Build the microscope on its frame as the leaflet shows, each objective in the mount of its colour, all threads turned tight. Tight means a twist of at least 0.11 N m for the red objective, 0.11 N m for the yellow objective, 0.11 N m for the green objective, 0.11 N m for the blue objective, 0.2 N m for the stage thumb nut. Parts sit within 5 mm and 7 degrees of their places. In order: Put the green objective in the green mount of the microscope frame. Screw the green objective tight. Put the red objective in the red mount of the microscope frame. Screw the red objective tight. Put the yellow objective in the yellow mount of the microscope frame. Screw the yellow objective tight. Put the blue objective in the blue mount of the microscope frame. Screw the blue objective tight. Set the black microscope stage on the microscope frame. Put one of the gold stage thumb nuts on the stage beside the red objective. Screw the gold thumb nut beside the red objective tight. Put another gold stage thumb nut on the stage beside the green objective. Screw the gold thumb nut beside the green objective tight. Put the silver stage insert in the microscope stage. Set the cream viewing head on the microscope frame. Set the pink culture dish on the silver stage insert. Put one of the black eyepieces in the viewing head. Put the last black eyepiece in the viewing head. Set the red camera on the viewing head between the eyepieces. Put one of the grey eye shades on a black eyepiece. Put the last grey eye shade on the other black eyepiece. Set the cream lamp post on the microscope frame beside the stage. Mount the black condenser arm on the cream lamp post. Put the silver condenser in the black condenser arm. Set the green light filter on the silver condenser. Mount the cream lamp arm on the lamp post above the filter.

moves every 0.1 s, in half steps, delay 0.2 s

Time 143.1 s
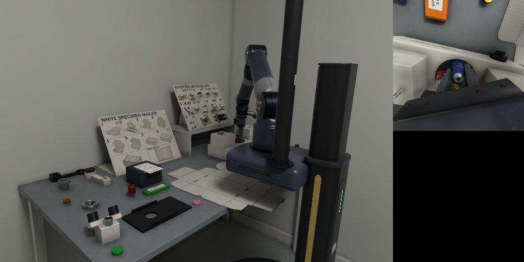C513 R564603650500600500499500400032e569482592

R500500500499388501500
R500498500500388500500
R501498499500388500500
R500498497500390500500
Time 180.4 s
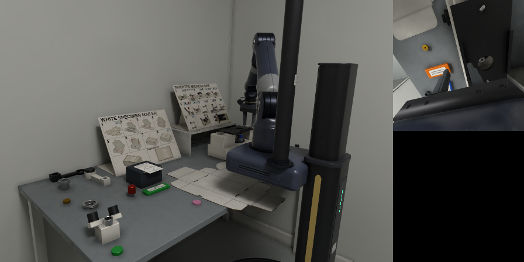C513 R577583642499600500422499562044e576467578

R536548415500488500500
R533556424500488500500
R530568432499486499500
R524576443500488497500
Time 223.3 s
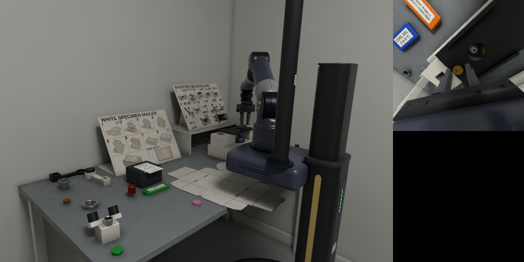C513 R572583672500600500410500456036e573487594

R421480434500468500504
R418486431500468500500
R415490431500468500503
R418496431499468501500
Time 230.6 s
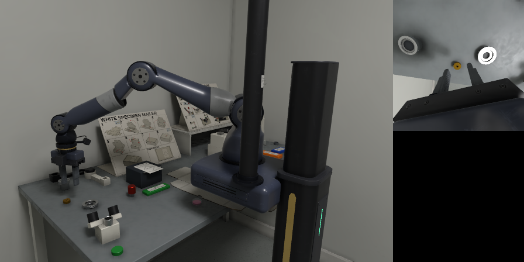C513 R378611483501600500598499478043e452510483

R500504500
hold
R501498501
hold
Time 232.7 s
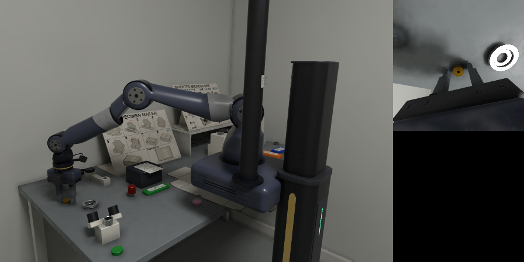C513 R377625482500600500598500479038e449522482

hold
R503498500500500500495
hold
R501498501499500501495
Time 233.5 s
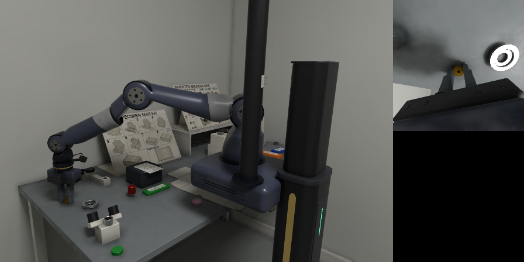C513 R377625482500600500598500479024e449522483

hold
R506474503500494500495
R512448510500488500500
R534432531500476500500
R557436551500468500504
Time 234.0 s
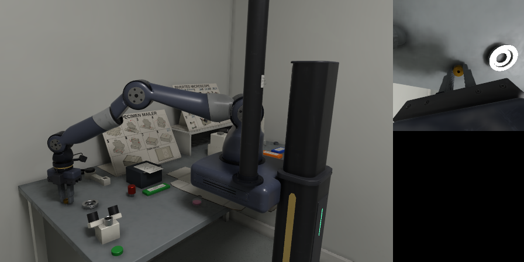C513 R377622483500600500598500482023e450517483

R569442564500464500500
R575450567500462500500
R576458568500460500500
R578460570501460499500
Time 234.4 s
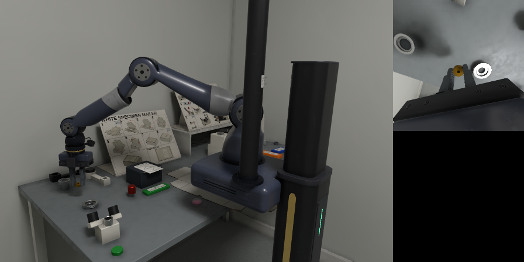C513 R389609494500600500600500505023e457496490

R579464571500462497500
R578466570500462497500
R578466573500462500500
R578468573500462500500
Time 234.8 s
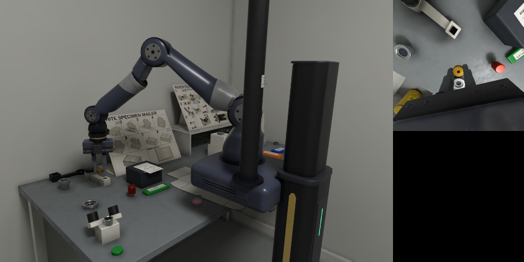C513 R405601509500600500594500534023e467482499

R580470573501462499500
R580472573501462499500
R580472573500462500500
R580474573500462500500
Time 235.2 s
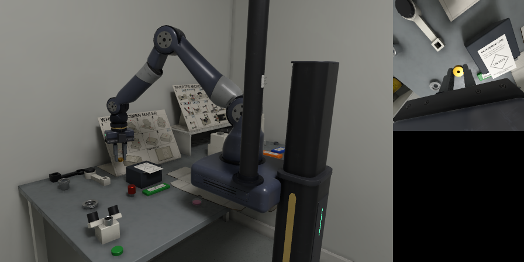C513 R422595525500600500580500560023e478473507

R580476573501460499500
R580476573501460499500
R579476571499462499500
R579476571499462499500
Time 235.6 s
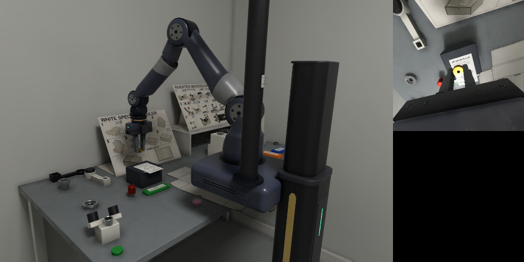C513 R439590542500600500560500580023e489466514

R582478574501462499500
R579478571501462499500
R580478573501460499500
R579480574500460500500
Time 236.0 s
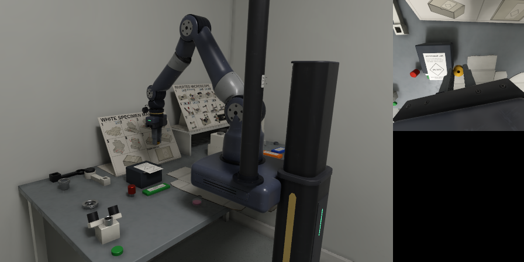C513 R456585557500600500535500594023e499463521

R580482573500462500500
R580480573501462499500
R580480573501462499500
R580482573500460500500
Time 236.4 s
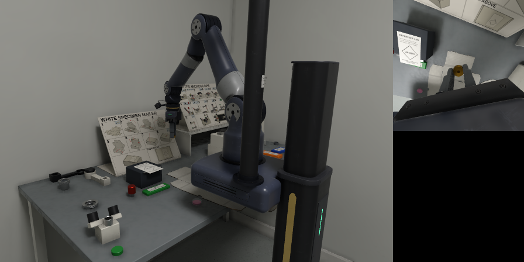C513 R473581574500600499506501600023e509462527

R580482576500460500500
R580484573501462499500
R580484573501462499500
R579484571500462500500
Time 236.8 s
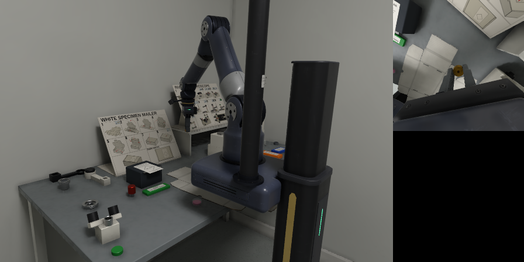C513 R490577590500600500477500597023e518463533

R580486573500460500500
R580488573501460499500
R579488574501462499500
R578488573500462500500
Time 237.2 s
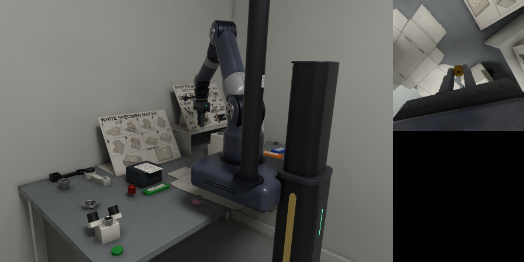C513 R507574606500600500450500587023e526467541

R580490573500462500500
R580492573501462499500
R580494573501462499500
R578498570500462500500
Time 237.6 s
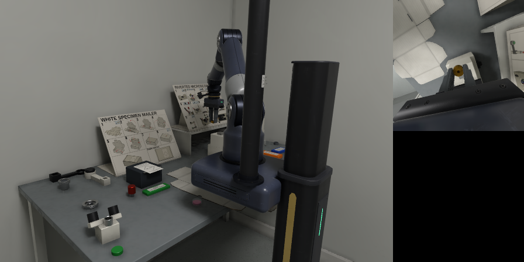C513 R524572623500600499428500569023e534475550

R568506562500468500500
R553512549503478500500
R531512528503488500500
R514508509
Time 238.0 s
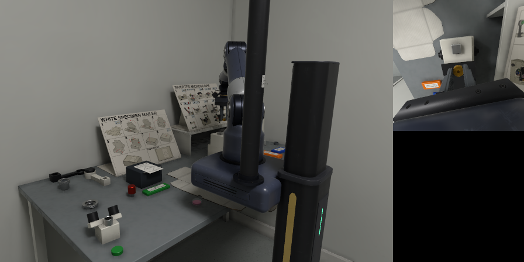C513 R539573638500600499413500549023e541486559

R501504501
hold
hold
hold
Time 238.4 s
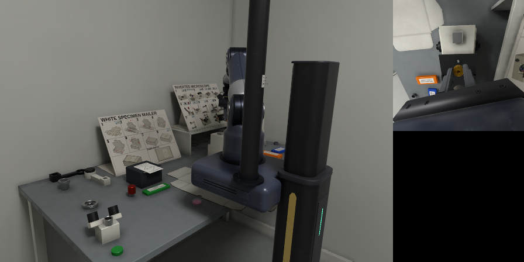C513 R542575641500600500411500546023e542489560

hold
hold
R499498496
hold
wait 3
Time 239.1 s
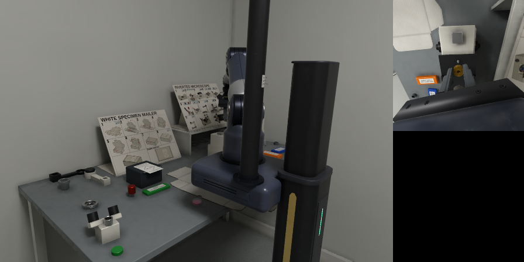C513 R542575640500600500411500546023e542488560

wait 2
R500518497
R503536497
R503540497
R501532499
R499522499
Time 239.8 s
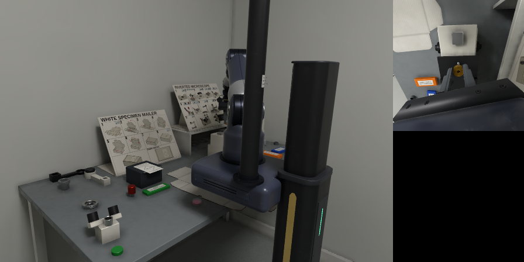C513 R543581640500600500411500546023e542491561

R499514499
R500510497
R500510497
R500512497
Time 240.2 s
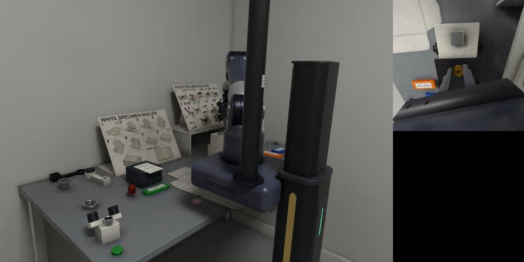C513 R542585640500600500411500546023e542492562

R500512497
R500508497
hold
hold
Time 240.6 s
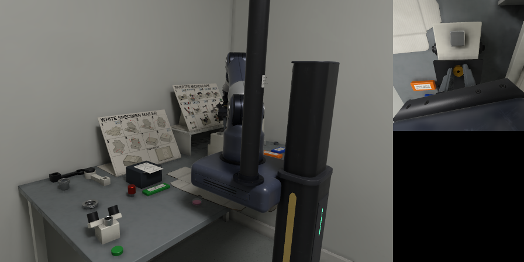C513 R543587640500600500411500546023e542493563

R500502497500544500500
R500502497500588500500
R500502497500604500500
R500502497500608500500
R500502497500610500500
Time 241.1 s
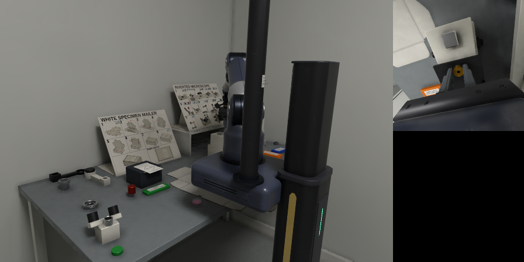C513 R543587640500600500437500577023e542494563

R500502497500608500500
R500502497500606500500
R500502497500608500500
R500502497500608500500
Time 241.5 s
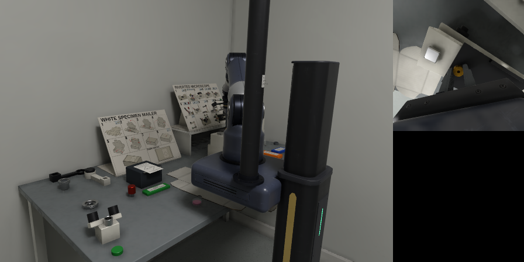C513 R542587640500600500512500599023e542494563

R500502497500608500500
R500502497500606500500
R500502497501606499500
R499502496501608499500
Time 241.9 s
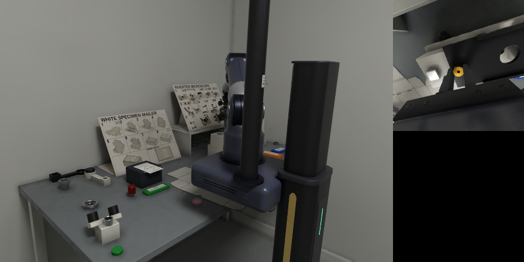C513 R543587640500600500580500560023e542494563

R499502496500608500500
R499502496500608500500
R499502496500608500500
R499502496500608500500
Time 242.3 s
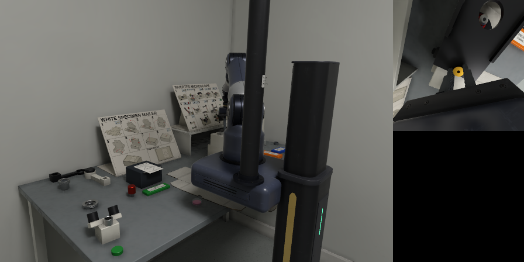C513 R543587640500600500599500485023e542494563

R499502496500610500500
R499502496500608500500
R499502496500610500500
R497502497500608500500
